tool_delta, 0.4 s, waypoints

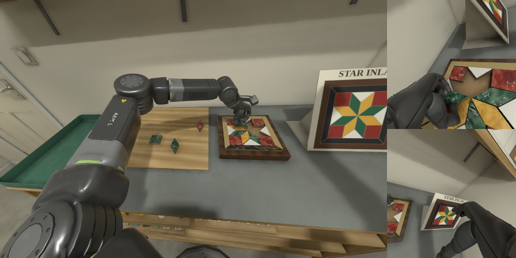R 407 62 278, 0 100 0, 58 0 81, 96, tips 15 -12 123, 21 106 124, 4 106 125, -13 107 122, -28 104 102. L 197 408 477, 4 99 -12, -77 -5 -64, 18, tips 17 -23 107, 18 -68 108, 7 -45 62, -10 -43 56, -22 -41 51. Base. Head 36 35. Camera 1291, -5 66 75, 100 8 0

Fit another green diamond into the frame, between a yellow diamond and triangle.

R500500500t500500500 L500499504504491500485t500489495i502512495m500501501r500500500l501501501 B500500500
